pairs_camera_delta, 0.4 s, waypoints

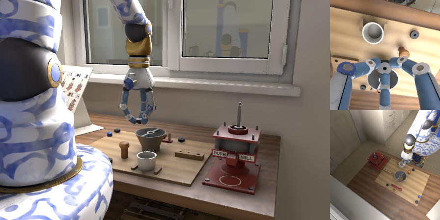R -74 25 800, -1 97 23, -75 -16 64, 18, tips 0 -17 146, 14 8 146, -15 9 146. Camera 352, 0 -97 -23

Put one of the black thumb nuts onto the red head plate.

position x=+134 y=-60 z=-22 rotation rx=+0.2 ry=-22.4 rz=-5.5 grip=-15 thumb thumb_x=+0 thumb_y=+17 thumb_z=-9 index index_x=-22 index_y=-12 index_z=-15 middle middle_x=+21 middle_y=-12 middle_z=-14
